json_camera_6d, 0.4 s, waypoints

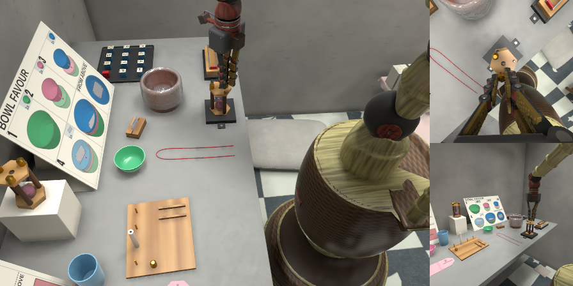R 31 -181 991, 0 64 77, 64 -59 49, 12. Camera 801, 0 -64 -77
{"arm": {"position": [0.031, -0.181, 0.991], "rotation": [-0.766, -0.494, 0.413, 0.643, -0.591, 0.487], "gripper": 0.012}}

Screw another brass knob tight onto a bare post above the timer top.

{"arm": {"position": [0.031, -0.181, 0.991], "rotation": [-0.765, -0.494, 0.413, 0.644, -0.590, 0.487], "gripper": 0.000}}
